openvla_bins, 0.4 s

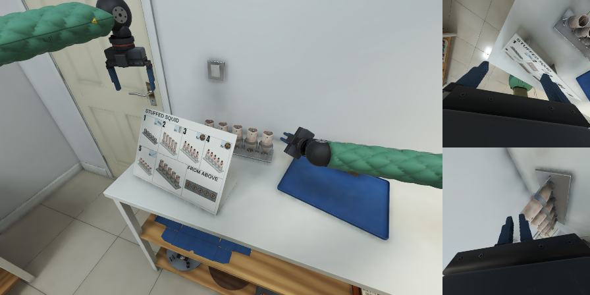R 270 -44 820, -24 -30 92, -49 86 15, 14. L -298 -212 674, 0 78 63, 100 0 0, 110. Base. Camera 637, 0 -77 -63

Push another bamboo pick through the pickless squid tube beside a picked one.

168 135 120 112 138 184 38 128 128 128 128 128 128 255 128 128 128
